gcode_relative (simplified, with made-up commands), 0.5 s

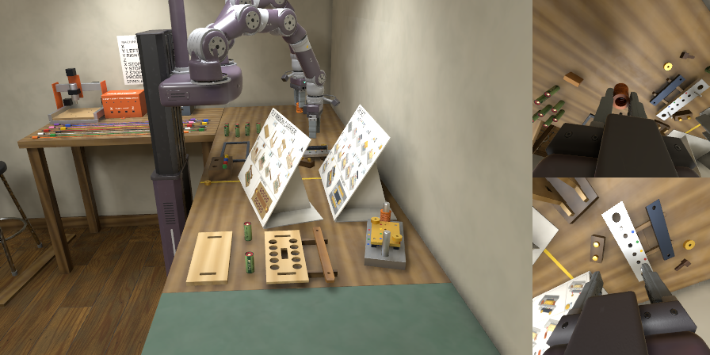R 437 102 986, -1 -1 -100, 31 95 -1, 72. L 401 389 1041, 0 -1 -100, 43 -90 1, 29. Base. Camera 230 -1561 1488, 0 92 -39, 100 -1 -3

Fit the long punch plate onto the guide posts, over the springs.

T1 G91 G1 X-0.7 Y31.4 Z-52.0 A0.0 B0.1 C15.7 S71.5
T2 G91 G1 X-3.5 Y8.1 Z-0.4 A0.0 B0.0 C0.0 S18.2
